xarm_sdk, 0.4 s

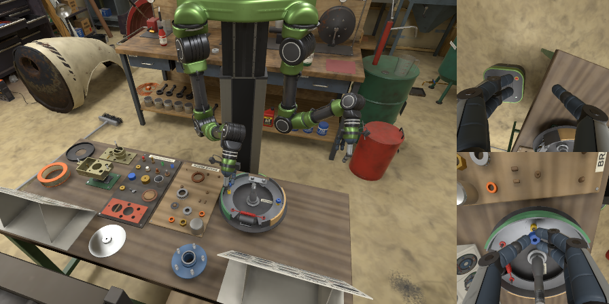R 472 -51 130, 0 0 -100, -97 24 0, 7, tips 0 -12 145, 12 12 146, -12 12 146. L 306 454 168, 1 -1 -100, 100 0 1, 61, tips 0 40 145, 12 -39 147, -12 -39 147. Base. Camera 1207 -6 998, -73 -5 -68, -5 100 -1
right.set_servo_cartesian([471.7, -51.2, 130.4, -179.8, -0.2, -103.9])
right.set_gripper_position(47)
right.move_thumb(0.0, -11.9, 144.9)
right.move_index(11.5, 12.4, 145.9)
right.move_middle(-11.5, 11.9, 146.0)
left.set_servo_cartesian([306.3, 453.8, 168.2, 179.6, 0.4, 90.3])
left.set_gripper_position(414)
left.move_thumb(0.0, 39.7, 145.5)
left.move_index(11.5, -38.8, 146.6)
left.move_middle(-11.5, -38.8, 146.5)
base.move(0.0, 0.0, 0.0)

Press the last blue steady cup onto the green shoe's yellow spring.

right.set_servo_cartesian([473.0, -50.9, 108.0, -181.6, 0.1, -103.9])
right.set_gripper_position(0)
right.move_thumb(0.0, -4.6, 141.6)
right.move_index(11.5, 5.6, 143.0)
right.move_middle(-11.5, 5.7, 143.7)
left.set_servo_cartesian([306.2, 453.6, 168.3, 179.7, 0.4, 90.3])
left.set_gripper_position(418)
left.move_index(11.5, -38.9, 146.6)
left.move_middle(-11.5, -39.5, 146.5)
base.move(0.1, 0.2, 0.0)
